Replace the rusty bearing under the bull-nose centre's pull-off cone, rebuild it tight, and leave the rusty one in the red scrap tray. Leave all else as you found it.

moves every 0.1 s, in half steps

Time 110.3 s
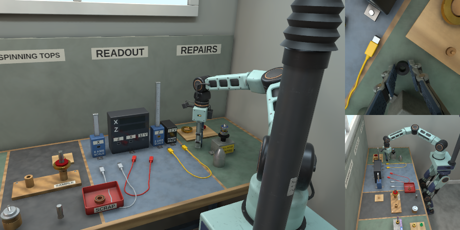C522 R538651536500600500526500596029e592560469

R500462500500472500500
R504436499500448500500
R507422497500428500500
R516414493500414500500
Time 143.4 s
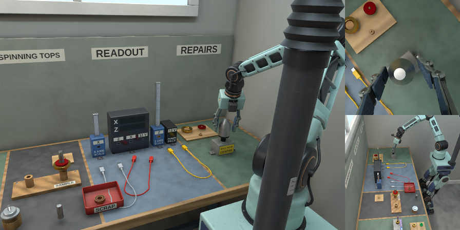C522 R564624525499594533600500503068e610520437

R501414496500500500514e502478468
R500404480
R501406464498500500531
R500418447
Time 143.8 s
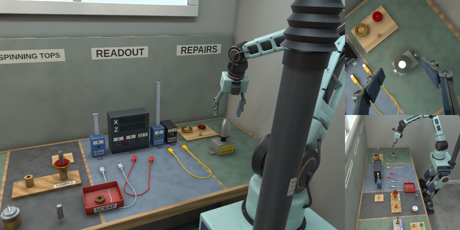C522 R564604521499594533600500503091e610513427

R501438441
R501458449
R500474465
R501490486
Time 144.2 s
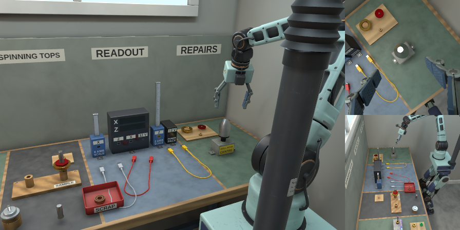C522 R564594511499594533600500503100e609506415

R501498496
hold
hold
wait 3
R500500502
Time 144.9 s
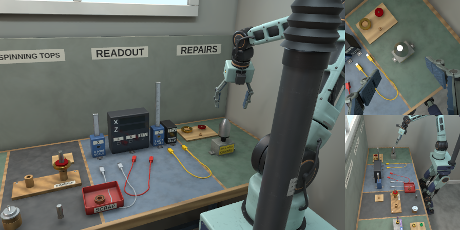C522 R564593510499595532600500503100e609506414

hold
hold
hold
hold
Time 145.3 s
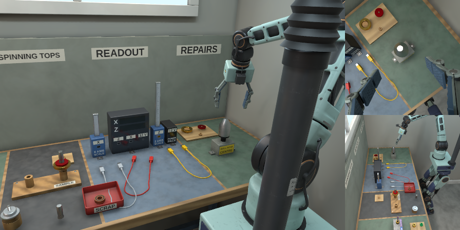C522 R564593511499595532600500503100e609506414

hold
hold
hold
hold
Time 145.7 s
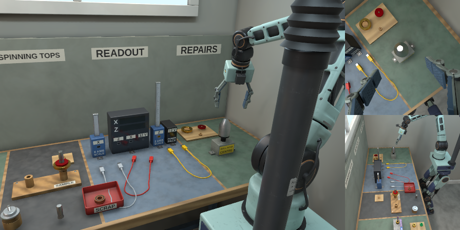C522 R564593511499595532600500503100e609506414

done
